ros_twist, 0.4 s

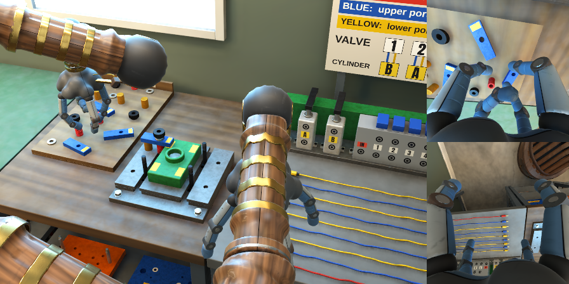R 620 -162 223, 0 0 -100, 0 100 0, 195, tips 0 -110 179, 109 0 179, 0 109 179, -109 0 179. L 377 544 92, 0 -1 -100, 22 -98 1, 0, tips 0 45 179, 30 0 179, 0 26 113, -30 0 179. Base. Camera 328 -757 952, 25 75 -61, 94 -34 -3

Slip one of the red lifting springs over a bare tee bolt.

right_twist: {linear: {x: 0.000, y: 0.002, z: 0.000}, angular: {x: 0.00, y: 0.00, z: 0.00}}
right_gripper: {position: 0.195}
right_thumb: {thumb_x: 0.000, thumb_y: 0.000, thumb_z: 0.000}
right_index: {index_x: 0.000, index_y: 0.000, index_z: 0.000}
right_middle: {middle_x: 0.000, middle_y: 0.000, middle_z: 0.000}
right_ring: {ring_x: 0.000, ring_y: 0.000, ring_z: 0.000}
left_twist: {linear: {x: -0.066, y: 0.101, z: -0.036}, angular: {x: 0.00, y: 0.00, z: 0.39}}
left_gripper: {position: 0.000}
left_thumb: {thumb_x: 0.000, thumb_y: 0.000, thumb_z: 0.000}
left_index: {index_x: 0.000, index_y: 0.000, index_z: 0.000}
left_middle: {middle_x: 0.000, middle_y: 0.000, middle_z: 0.000}
left_ring: {ring_x: 0.000, ring_y: 0.000, ring_z: 0.000}
cmd_vel: {linear: {x: 0.000, y: 0.000}, angular: {z: 0.000}}
